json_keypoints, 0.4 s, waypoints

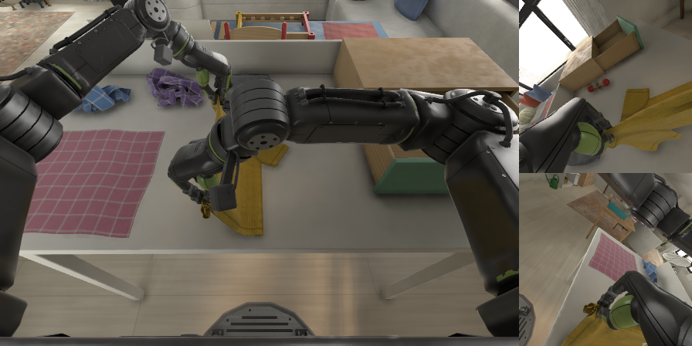R 325 106 987, 0 0 -100, 20 98 0, 1, tips 15 36 125, 21 51 126, 8 52 126, -13 48 122, -28 49 109. L 611 104 985, 0 0 -100, -24 97 0, 0, tips 16 -39 124, 22 -53 126, 2 -48 124, -12 -47 122, -28 -49 109. Base. Head 0 54. Camera 97 1 1374, 59 0 -81, 0 -100 0
{"right": {"points": [325.2, 106.0, 1107.0, 323.4, 96.1, 986.9, 327.6, 116.5, 987.0], "thumb": [15.2, 35.6, 125.0], "index": [21.3, 50.9, 125.9], "middle": [7.7, 51.8, 125.9], "ring": [-12.8, 47.7, 121.8], "little": [-27.9, 48.9, 108.7]}, "left": {"points": [610.8, 104.3, 1104.9, 608.3, 114.0, 984.9, 613.2, 94.6, 984.9], "thumb": [16.2, -39.0, 124.1], "index": [21.6, -53.0, 126.4], "middle": [2.2, -47.8, 123.7], "ring": [-12.4, -46.8, 121.9], "little": [-27.6, -48.9, 108.7]}, "base": [0.0, 0.0, 0.000], "head": [0.000, 0.942]}

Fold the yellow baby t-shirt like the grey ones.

{"right": {"points": [324.6, 111.7, 1118.2, 322.9, 102.2, 998.2, 326.8, 121.8, 998.2], "thumb": [21.4, 82.6, 96.5], "index": [18.1, 24.5, 112.0], "middle": [4.7, 37.5, 117.9], "ring": [-12.5, 47.2, 121.1], "little": [-27.8, 48.9, 108.7]}, "left": {"points": [611.3, 109.1, 1115.7, 608.6, 118.9, 995.7, 613.5, 99.5, 995.6], "thumb": [21.6, -81.8, 97.2], "index": [17.8, -25.8, 111.7], "middle": [5.1, -38.7, 118.5], "ring": [-12.4, -47.8, 121.9], "little": [-27.5, -48.9, 108.7]}, "base": [0.1, 0.1, 0.000]}
